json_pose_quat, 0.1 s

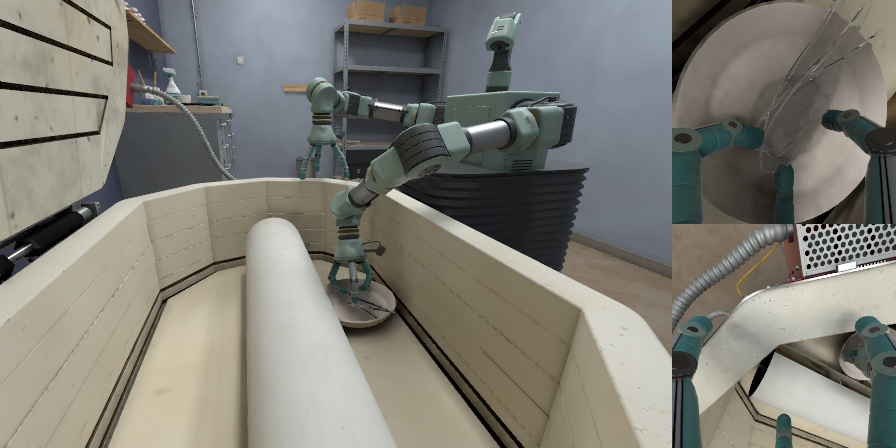R 519 -159 375, 0 0 -100, 0 100 0, 142, tips 0 -82 147, 71 41 147, -71 41 147. L 504 142 95, 3 38 -92, 21 90 38, 51, tips 0 48 147, 24 -14 132, -21 -12 132. Camera 751 852 555, -25 -91 -33, -96 26 1
{"right": {"position": [0.519, -0.159, 0.375], "rotation": [0.001, -0.001, -1.000, 0.000], "gripper": 0.142, "thumb": [0.000, -0.082, 0.147], "index": [0.071, 0.041, 0.147], "middle": [-0.071, 0.041, 0.147]}, "left": {"position": [0.504, 0.142, 0.095], "rotation": [0.008, -0.107, -0.975, -0.195], "gripper": 0.051, "thumb": [0.000, 0.048, 0.147], "index": [0.024, -0.014, 0.132], "middle": [-0.021, -0.012, 0.132]}}

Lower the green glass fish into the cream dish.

{"right": {"rotation": [0.001, -0.001, -1.000, 0.001]}, "left": {"position": [0.504, 0.141, 0.090], "rotation": [0.008, -0.108, -0.975, -0.195], "gripper": 0.035, "thumb": [0.001, 0.046, 0.147], "index": [0.008, -0.010, 0.124], "middle": [-0.009, -0.013, 0.127]}}
